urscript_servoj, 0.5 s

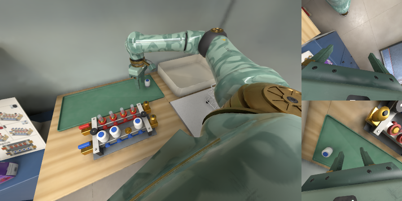R joints 96 55 -95 99 124 -106 52, 478 -305 1028, -2 -1 -100, -43 90 0, 50. L joints 88 120 -68 137 -118 121 -173, 204 463 1123, 1 1 -100, -50 87 0, 110. Torso joints 377. Base. Head -42 50. Camera 110 -52 1409, 48 -43 -77, -67 -74 0
servoj([1.6751, 0.9602, -1.6526, 1.7259, 2.1596, -1.8440, 0.9033]) # right
rq_move(139) # right
servoj([1.5368, 2.0866, -1.1878, 2.3865, -2.0605, 2.1135, -3.0142]) # left
rq_move(0) # left
set_torso([0.377])
set_base([0.000, 0.000, 0.0000])
set_head([-0.7319, 0.8718])

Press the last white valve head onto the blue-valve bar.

servoj([1.5676, 0.9377, -1.5840, 1.3156, 2.0978, -1.8066, 0.5006]) # right
rq_move(130) # right
